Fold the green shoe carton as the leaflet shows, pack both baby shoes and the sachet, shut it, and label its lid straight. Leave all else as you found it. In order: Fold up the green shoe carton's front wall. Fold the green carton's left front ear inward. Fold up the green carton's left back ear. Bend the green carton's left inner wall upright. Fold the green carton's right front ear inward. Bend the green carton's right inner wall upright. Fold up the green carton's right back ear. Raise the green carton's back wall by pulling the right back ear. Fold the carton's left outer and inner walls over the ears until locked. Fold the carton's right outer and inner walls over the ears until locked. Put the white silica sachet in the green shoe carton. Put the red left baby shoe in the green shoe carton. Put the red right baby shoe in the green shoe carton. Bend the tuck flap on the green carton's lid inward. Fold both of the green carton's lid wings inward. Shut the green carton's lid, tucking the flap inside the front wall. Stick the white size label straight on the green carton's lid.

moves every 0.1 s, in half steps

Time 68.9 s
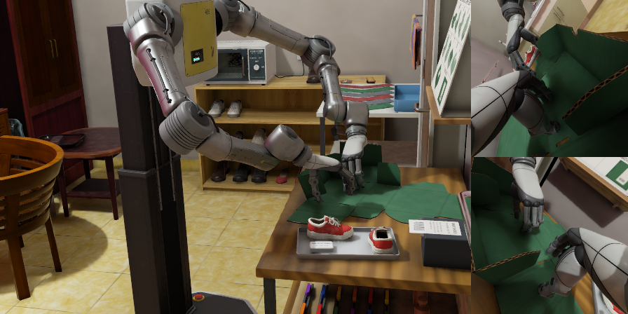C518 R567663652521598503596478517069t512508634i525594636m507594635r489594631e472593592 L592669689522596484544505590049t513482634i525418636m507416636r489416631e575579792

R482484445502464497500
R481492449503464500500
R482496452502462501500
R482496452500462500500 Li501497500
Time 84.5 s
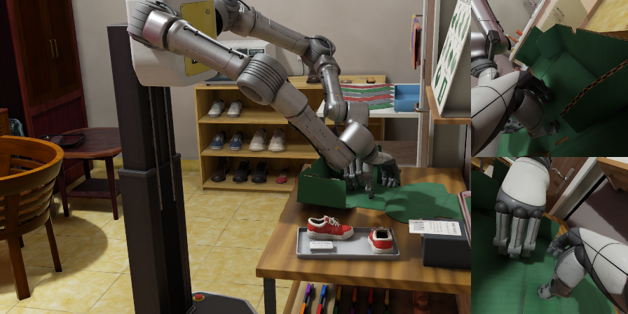C518 R605666668509599508574488566071t511506633i525594636m507594635r489594631e519570616 L592669689522596484544505590047t514481633i525416635m506418635r489416631e575579792

Rt501506501
hold
R500514497t501505501i500499500m500498500r500498500
R494504485502504497500t501507500i500496500m500495500r500495500
R488492470502506497500t501509500i500492500m500492500r500492500
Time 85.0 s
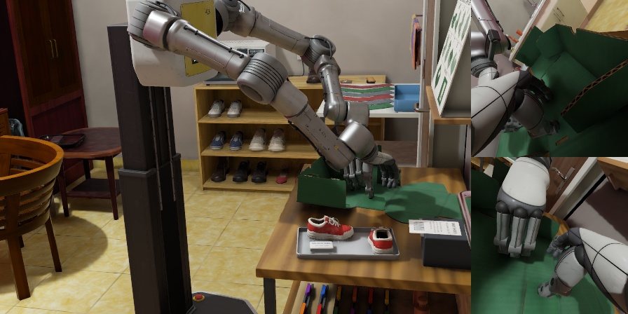C518 R604666667509599507574488566065t512510634i525593636m507592635r489592631e519570615 L592669689522596484544505590047t514480633i525416635m506418635r489416631e575579792

R484480459t501509500i500490500m500490500r500490500
R482476455t502510500i500489500m500489500r500489500
R481480457503494500500t502510500i500489500m500489500r500489500
R482486458502488501500t501509500i500489500m500489500r500489500e484486475
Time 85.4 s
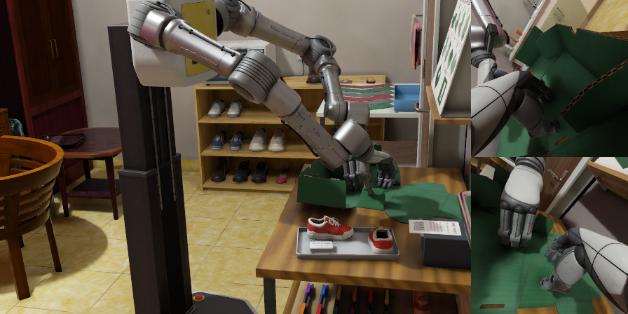C518 R600662658511599509574486565040t514522634i525579636m507578635r489579631e514566606 L592669689522596484544505590047t514480633i525416635m506418635r489416631e575579792

R487492462499484502500t501508501i500494500m500495500r500495500e490488484
R489496466498482503500t500502500i500496500m500496500r500496500e496490492
R489498468499482504500t500503500e501490496
R489498468500482503500t500504499i499496499m500497499e501490496 Li500504500
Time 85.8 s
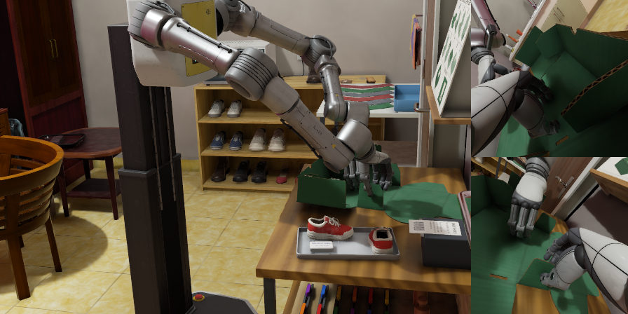C518 R597660651508599509566488574027t515528634i525572636m507571636r489572631e512564603 L592669689522596484544505590047t514480633i525416635m506418635r489416631e575579792

R489498468499482502500t501509498i499494498m500497499e498490496
R491496470499484502500t500501500i500501500m500501500
R495498481499490502500t500498501i500502501
Rt499496501
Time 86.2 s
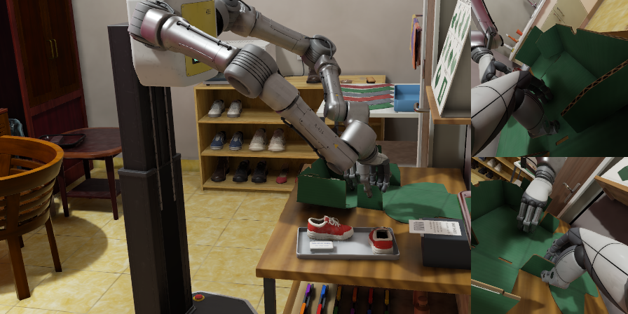C518 R595659645507599509558489581020t516533634i525570635m507570635r489571631e512562602 L592669689522596484544505590047t514480633i525416635m506418635r489416631e575579792

hold
hold
Rt500502500i500498500m500499500r500498500
Rt501505500i500494500m500495500r500495500
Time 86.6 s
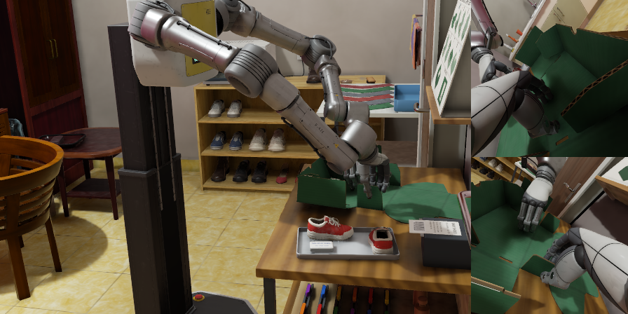C518 R595659645507599509557489581023t515531634i524570636m507571635r489570631e512562602 L592669689522596484544505590047t514481633i525416635m506418635r489416631e575579792

Rt501505500r500495500
Rt501505500i500494500m500495500r500495500
Rt501504500i500494500m500495500r500495500
R501502498t501504500i500494500m500495500r500495500
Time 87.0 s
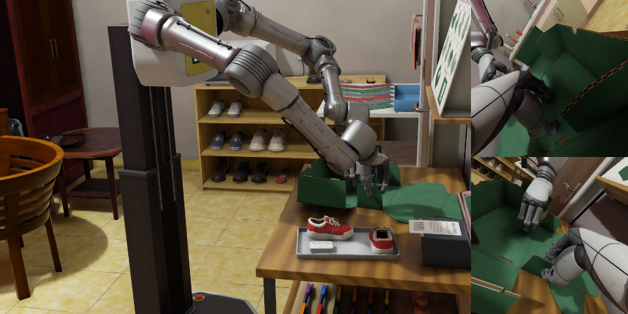C518 R595659645507599509557489581009t516538634i524562636m507564635r489564631e512562603 L592669689522596484544505590047t514481633i525416635m506418635r489416631e575579792

Rt501504500i500493499m500495500r500495500
Rt501504500i500494499m500495500r500495500
Rt501504500m500495500r500495500
Rt500499500m500495500r500500499
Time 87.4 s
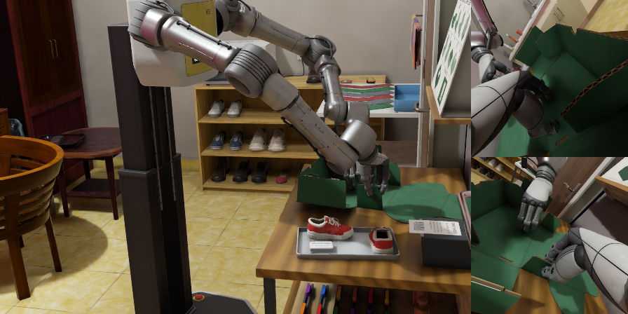C518 R595659645507599509557489581001t517540635i525556635m507559636r489559632e512562602 L592669689522596484544505590047t514481633i525416635m506418635r489416631e575579792

Rt501506498i500498499m500499499r500498499
Rt501514495i499495498m500499498r500497499
R502502501t502520492i498492496m499497497r500498499
R491498508491498493500t502519493r500497499
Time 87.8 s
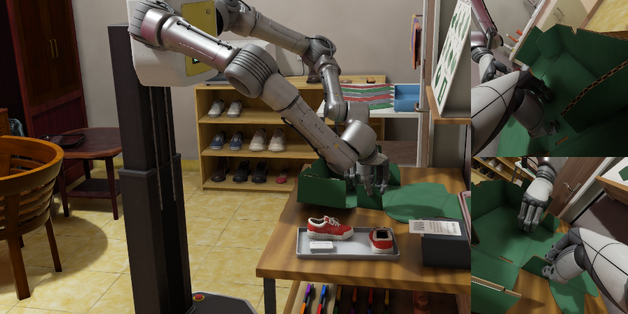C518 R594659645507599508557489581000t517542634i524555635m506558635r489560631e512562602 L592669689522596484544505590047t514481633i525416635m506418635r489416631e575579792

R480490515481498482500t502518493i498491496r500496498
R471486520477498474500t501517494
R467488522477498474500t501517494
R465492521477496474500t501517494r500497499
